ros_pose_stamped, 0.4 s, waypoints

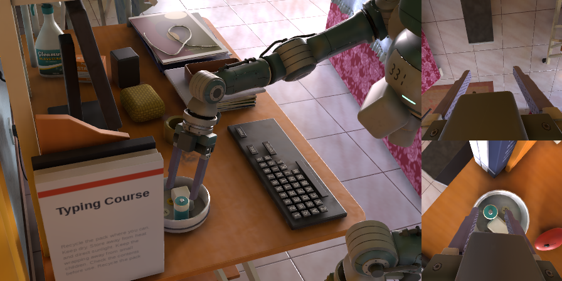R 513 -141 100, 29 22 -93, 60 -80 0, 50. L 397 295 122, 0 0 -100, 0 -100 0, 80. Camera 775 641 870, -30 -73 -61, -94 34 5
right_pose: {position: {x: 0.5135, y: -0.1412, z: 0.0999}, orientation: {x: -0.932, y: -0.312, z: -0.173, w: 0.058}}
right_gripper: {position: 0.0500}
left_pose: {position: {x: 0.3972, y: 0.2953, z: 0.1222}, orientation: {x: -1.000, y: 0.000, z: -0.001, w: 0.000}}
left_gripper: {position: 0.0800}

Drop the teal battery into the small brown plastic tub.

right_pose: {position: {x: 0.5112, y: -0.1399, z: 0.0607}, orientation: {x: -0.933, y: -0.312, z: -0.173, w: 0.058}}
left_pose: {position: {x: 0.3972, y: 0.2951, z: 0.1211}, orientation: {x: -1.000, y: 0.000, z: 0.000, w: 0.000}}
